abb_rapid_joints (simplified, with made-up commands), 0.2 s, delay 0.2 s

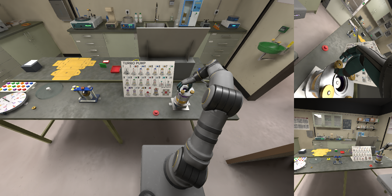R joints 26 32 1 74 37 88 -115, 490 -88 203, 1 5 -100, 11 99 5, 33, tips 13 17 105, 20 62 105, 5 62 105. Torso joints 569. Base. Head 0 50. Camera 17 158 687, 64 0 -77, 0 -100 0
MoveAbsJ [26.3,32.3,1.4,74.5,36.5,88.3,-115.0], v10, fine, tool0;
g_MoveTo 32.9;
Set_thumb [13.3,16.8,104.6];
Set_index [19.9,62.4,104.9];
Set_middle [5.0,62.0,104.9];
Set_torso [568.9];
Set_base [0.0,0.0,0.0];
Set_head [0.1,50.0];

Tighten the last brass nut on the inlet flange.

MoveAbsJ [23.9,45.9,5.4,53.4,25.4,108.2,-130.9], v500, fine, tool0;
g_MoveTo 32.6;
Set_thumb [13.3,17.0,104.5];
Set_index [19.9,62.1,104.8];
Set_middle [5.0,61.5,104.9];
Set_base [-0.1,-0.2,0.0];
